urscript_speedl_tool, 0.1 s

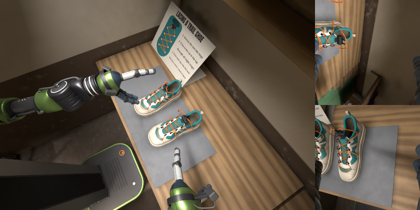R 110 509 0, 36 72 59, 61 30 -73, 126, tips 0 -75 146, 12 74 147, -12 74 147. L -51 449 273, 83 52 20, 46 -85 27, 126, tips 0 75 146, 12 -74 147, -12 -73 147. Base. Camera 800, 0 91 41, 100 0 0

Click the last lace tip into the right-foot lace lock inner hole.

speedl(in_tool([0.004, 0.006, -0.006, 0.00, 0.00, 0.00]), a=5) # right
rq_move(0) # right
set_thumb([0.000, 0.000, 0.000]) # right
set_index([0.000, 0.000, 0.000]) # right
set_middle([0.000, 0.000, 0.000]) # right
speedl(in_tool([0.001, -0.006, -0.002, 0.00, 0.00, 0.00]), a=5) # left
rq_move(0) # left
set_thumb([0.000, 0.000, 0.000]) # left
set_index([0.000, 0.000, 0.000]) # left
set_middle([0.000, 0.000, 0.000]) # left
set_base([0.000, 0.000, 0.00])
